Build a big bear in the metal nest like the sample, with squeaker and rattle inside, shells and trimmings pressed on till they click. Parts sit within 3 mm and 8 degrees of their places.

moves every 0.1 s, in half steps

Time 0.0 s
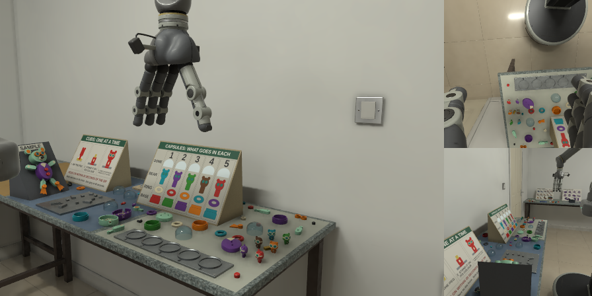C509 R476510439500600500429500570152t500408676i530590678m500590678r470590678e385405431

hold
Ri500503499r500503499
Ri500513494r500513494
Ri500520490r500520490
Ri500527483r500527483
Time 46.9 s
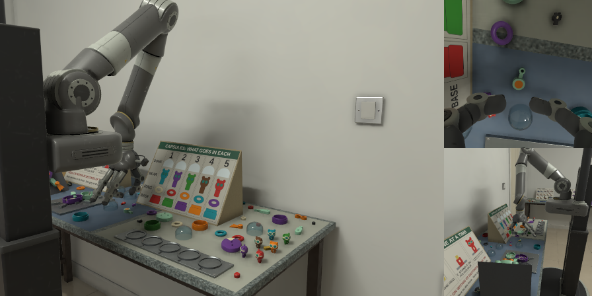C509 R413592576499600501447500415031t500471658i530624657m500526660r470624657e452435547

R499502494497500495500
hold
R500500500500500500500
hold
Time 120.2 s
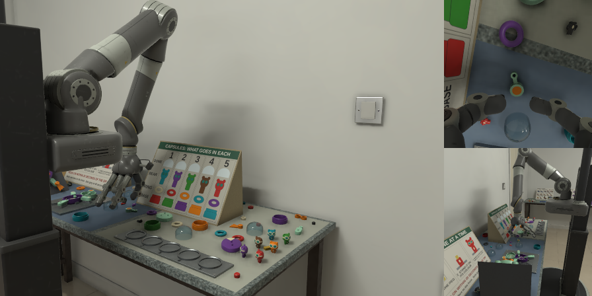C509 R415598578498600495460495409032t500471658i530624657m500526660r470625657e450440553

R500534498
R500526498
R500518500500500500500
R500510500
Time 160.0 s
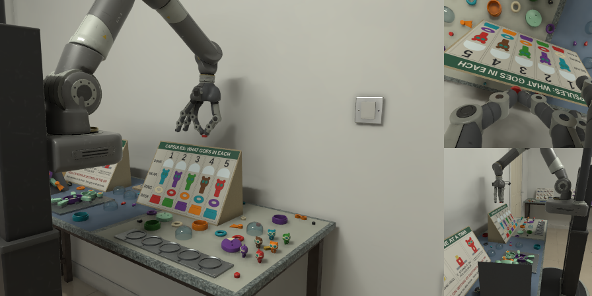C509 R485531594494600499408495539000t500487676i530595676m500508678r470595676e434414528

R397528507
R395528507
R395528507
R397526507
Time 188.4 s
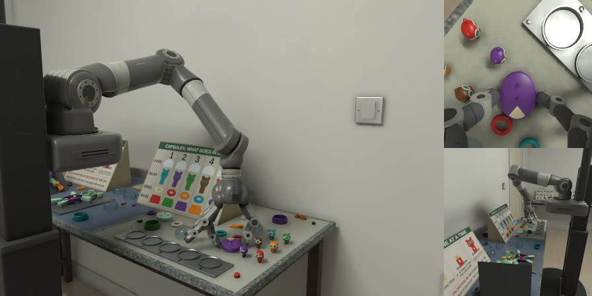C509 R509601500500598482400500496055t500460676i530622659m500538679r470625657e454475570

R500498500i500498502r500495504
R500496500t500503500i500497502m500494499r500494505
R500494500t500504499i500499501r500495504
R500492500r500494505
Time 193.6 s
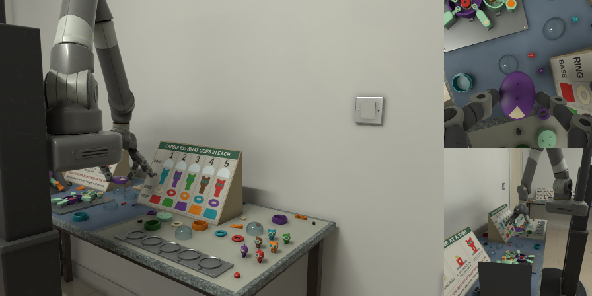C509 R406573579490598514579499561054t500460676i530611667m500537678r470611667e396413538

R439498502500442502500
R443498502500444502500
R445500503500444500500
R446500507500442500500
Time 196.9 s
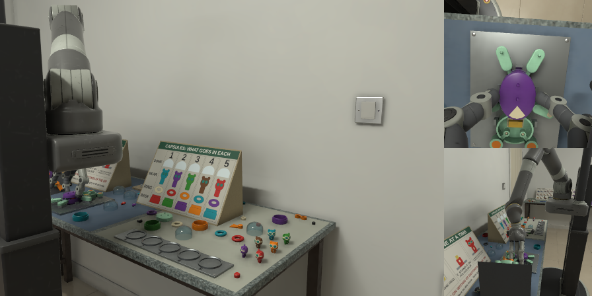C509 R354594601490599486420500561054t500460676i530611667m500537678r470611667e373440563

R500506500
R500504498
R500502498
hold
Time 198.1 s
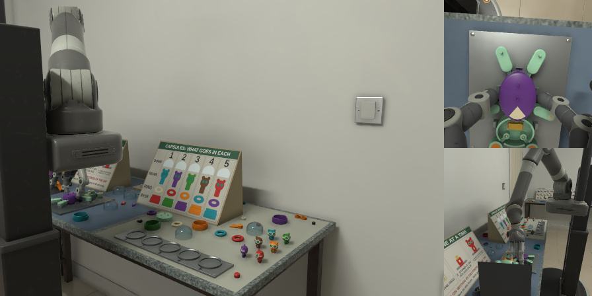C509 R354595600490598486420500561062t500456676i530611667m500541678r470611667e373440563

Ri500509494r500509494
R502490500i500510493r500510492
R502470500i500508494r500508493
R500466500505500497500i500505496r500505495
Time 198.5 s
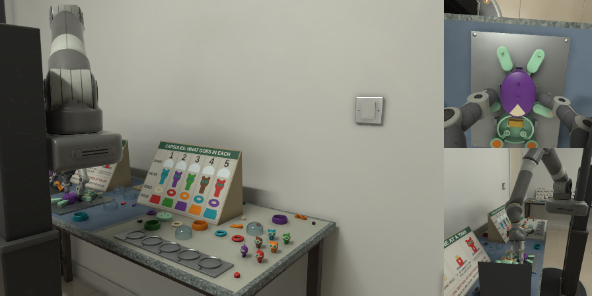C509 R354592600489598486420500561064t500455676i530622660m500543678r470621660e373438562

R496480497512500492500r500504497
R495496495514502486500
R494500497517502485500i500501499
R498500498514500488500
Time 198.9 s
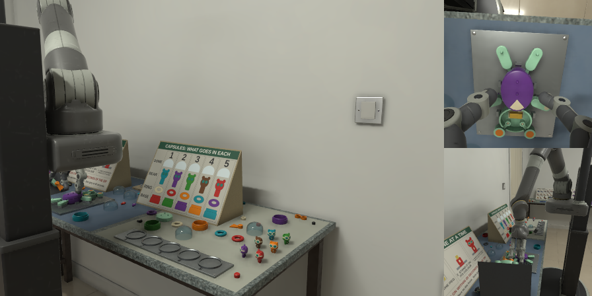C509 R354590600498600497421500562064t500455676i530624658m500543678r470625657e365435554

hold
hold
hold
Rt500509500m500491500
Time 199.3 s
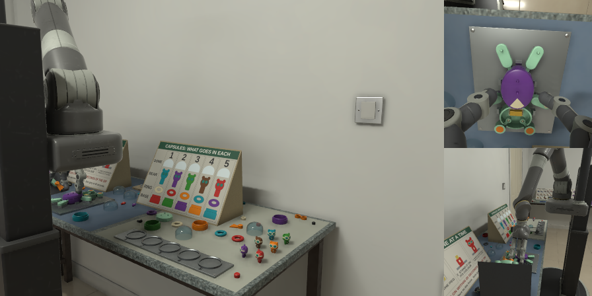C509 R354590600500600500421500561064t500455676i530624657m500543678r470625657e363434553

Rt500512500m500488500
Rt500512500m500487500
Rt500513500m500487500
Rt500506499m500496499
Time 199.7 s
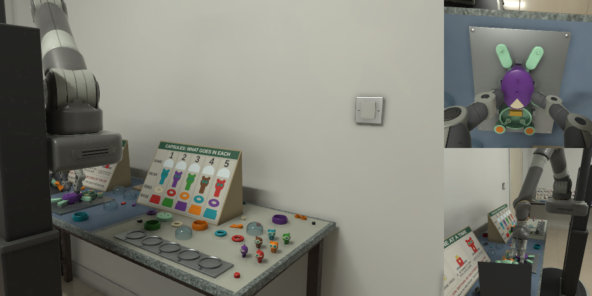C509 R354589600500600500421500561038t500468676i530624657m500529679r470625657e363434553

Rt500503499i500498502m500496499r500498501
Rt500504500i500500499m500496500r500500499
Rt500505500r500501499
Ri500501499m500496500
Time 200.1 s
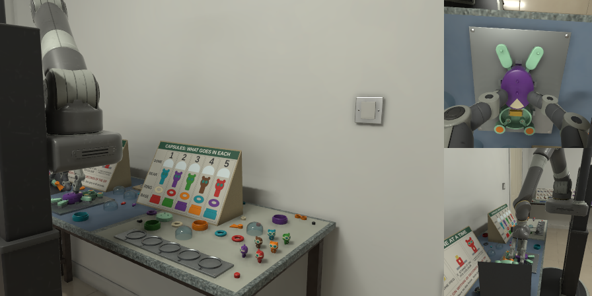C509 R354589600500600500421500561027t500473676i530621660m500524678r470624657e363434553

Rt500502500m500497499r500500501
Rt500502500i500502498m500496499r500495504
Rt500501500i500503497m500498500r500499501
R500506500t500501500i500501499m500498500r500499500
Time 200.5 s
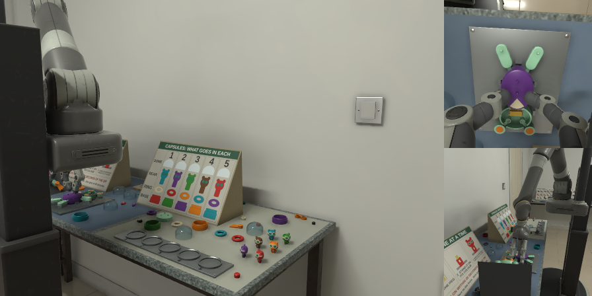C509 R354589600500600500421500561021t500476676i530621661m500520677r470621661e363434553

R500514500i500505496m500501500r500505496
R500518500m500501500r500505496
R500518498r500505496
R500524498
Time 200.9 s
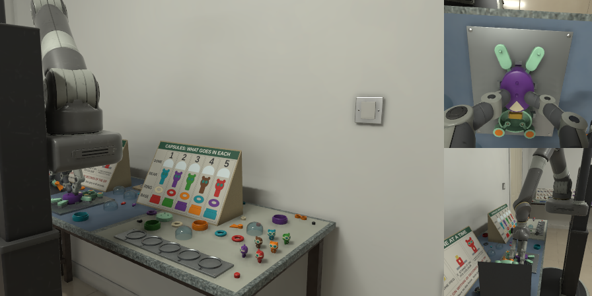C509 R354591600500600500421500561020t500476676i530624658m500520677r470623659e363436554

R500532500t500501500i500498502m500498500r500499501
R500534500i500496503m500498500r500497502
Ri500496503r500497502
Ri500496503r500498502
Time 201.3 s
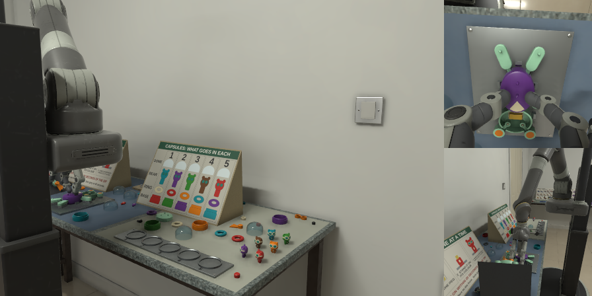C509 R354592600501600499421501561021t500477674i530621660m500521677r470621660e362436554

Ri500495504r500496503
hold
R500518498t500498501i500498502m500501501
R500488498t500489502i500503498m500511502r500503498
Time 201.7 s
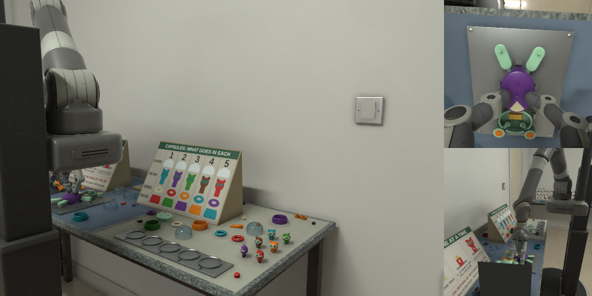C509 R354592600501600499421501561021t500476674i530617664m500520677r470616663e362436554

R505466497502506502500t500478502i500507494m500523502r500507494e506472475
R511456496502518502500t500476501i500507494m500525501r500507494e503468470
R518468491502534500500e502476476
R526484490500550500500m500508499e499484484
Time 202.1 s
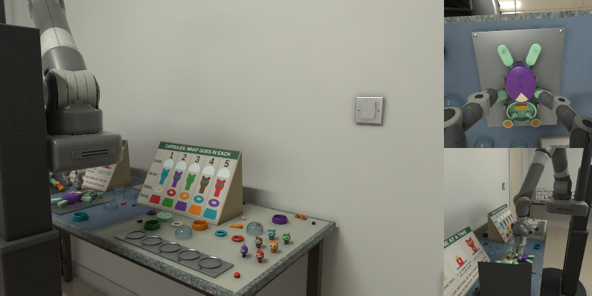C509 R356585599500600500431500572067t500454676i530624657m500545679r470624658e363431549

R528492489500558500500
R531496485500560500500
R533498483500558500500
R533500485500558500500
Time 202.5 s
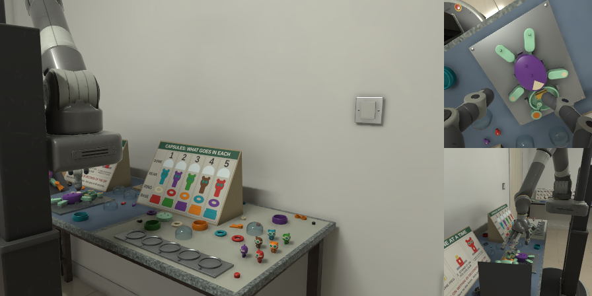C509 R362584596500600500465500594073t500451676i530625657m500547678r470624657e362429546

R533500485500560500500
R535500484500560500500
R535500484498558500500
R535502486498558500500
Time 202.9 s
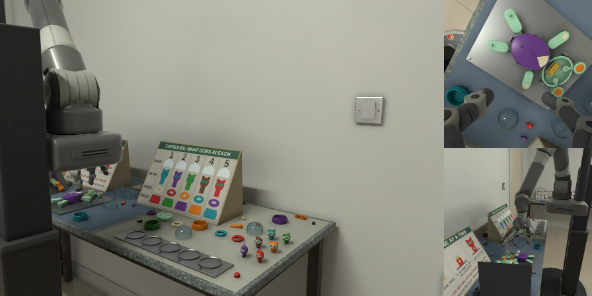C509 R371583593499600500517500599074t500451676i530625657m500547678r470624657e362428545

R535502484500558498500e489502494
R538502482500558498500e489502494
R539502482500558500500e496502499
R541502483500558500500
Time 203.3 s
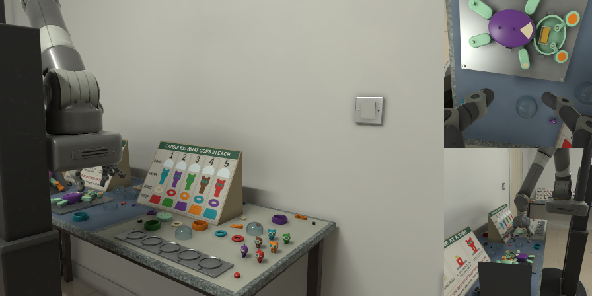C509 R378584589500600500554500584074t500451676i530625657m500547678r470624657e361428544

R543500483500560500500
R541500483500560500500
R544502481500558500500
R546502481500558500500
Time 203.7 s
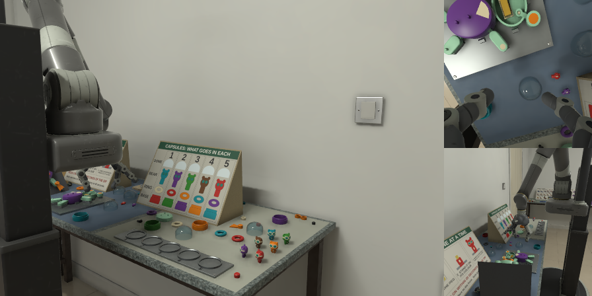C509 R389584585500600500589500545074t500451676i530625657m500547678r470624657e362428545

R548502482500558500500e497508508
R551502484500558498500e496510510
R553502485498558498500e504510515
R559502486498558500500e509512520
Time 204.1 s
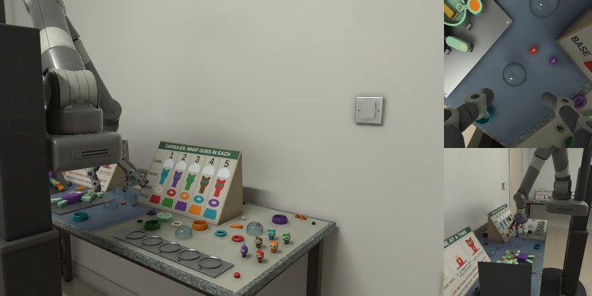C509 R400584582500600500600500501074t500451676i530625657m500547678r470624657e363430548

R565502487500560500500e512514522
R569502487500560500500e516514527
R578502485500558500500e525516533
R588502482500556500500
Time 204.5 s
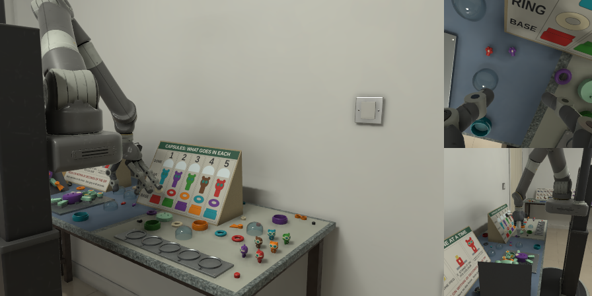C509 R415585578499600500589500455074t500451676i530625657m500547678r470624657e367433554

R597502476500554498500
R600502470500548498500
R599504464500540500500
R598504458500532500500e565518535
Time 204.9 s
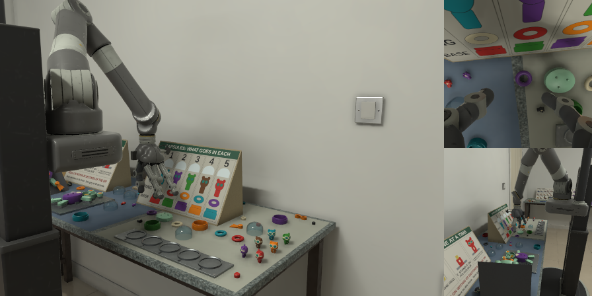C509 R438586572499600500566501425074t500451676i530625657m500547678r470624657e380437563

R580502449500520498500e559512524
R551502440498510498500
R528506444498506500500
R517510460
